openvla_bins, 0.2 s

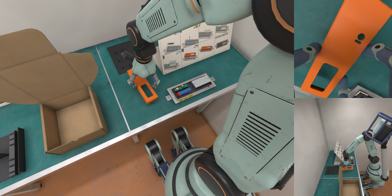R -12 -73 599, -1 45 89, 87 -44 23, 69, tips 0 -47 147, 35 21 146, -35 21 146. Base. Head -25 63. Camera 547, 0 -45 -89

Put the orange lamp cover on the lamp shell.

135 124 121 127 122 117 97 128 128 128 128 128 128 128 128 128 128 128 128 128 128
